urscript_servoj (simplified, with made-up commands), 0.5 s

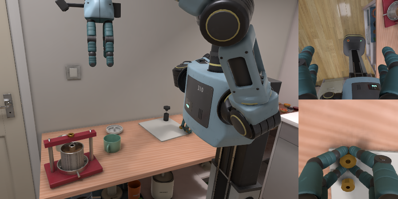R joints 76 146 -147 90 115 -28 -101, -143 -555 825, 0 1 -100, 92 38 0, 0, tips 19 -8 130, 19 9 130, -19 8 130, -19 -10 130. L joints 153 10 -134 57 -27 108 -58, 455 123 1415, 0 0 -100, 0 -100 0, 112, tips 19 66 131, 19 -66 131, -19 -66 131, -19 66 131. Torso joints 792. Base. Camera 472 667 1490, -25 -91 -32, -97 24 5
right: servoj([1.3289, 2.5520, -2.5626, 1.5697, 2.0136, -0.4880, -1.7558])
right: rq_move(254)
right: set_thumb([0.019, -0.008, 0.130])
right: set_index([0.019, 0.009, 0.130])
right: set_middle([-0.019, 0.008, 0.130])
right: set_ring([-0.019, -0.010, 0.130])
left: servoj([2.6743, 0.1686, -2.3331, 0.9873, -0.4693, 1.8927, -1.0115])
left: rq_move(0)
left: set_thumb([0.019, 0.066, 0.131])
left: set_index([0.019, -0.066, 0.131])
left: set_middle([-0.019, -0.066, 0.131])
left: set_ring([-0.019, 0.066, 0.131])
set_torso([0.792])
set_base([0.000, 0.000, 0.0000])

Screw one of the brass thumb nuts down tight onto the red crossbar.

right: servoj([1.1358, 2.5729, -2.4487, 1.7234, 2.0664, -0.4770, -1.8606])
right: rq_move(255)
right: set_thumb([0.018, -0.003, 0.128])
right: set_index([0.019, 0.000, 0.126])
right: set_middle([-0.019, 0.001, 0.127])
right: set_ring([-0.019, -0.001, 0.126])
left: servoj([2.6732, 0.1685, -2.3334, 0.9850, -0.4697, 1.8937, -1.0129])
set_base([0.000, 0.000, -0.0001])
